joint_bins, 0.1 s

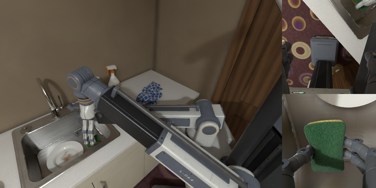R joints 6 81 250 0 -81 40, 709 -241 827, 0 0 -100, 69 -73 -1, 43, tips 0 -31 146, 12 29 147, -12 30 147. L joints -24 115 187 0 -115 114, 552 -57 1191, 0 0 -100, 0 -100 0, 126, tips 0 75 145, 12 -74 147, -12 -74 147. Torso joints 666. Camera 323 340 1675, 6 -80 -60, -100 -7 -1

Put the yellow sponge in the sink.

128 125 130 128 131 128 57 128 128 128 128 128 128 128 128 128 128 128 128 128 128 128 255 128 128 128 128 128 128 128 128 128 128
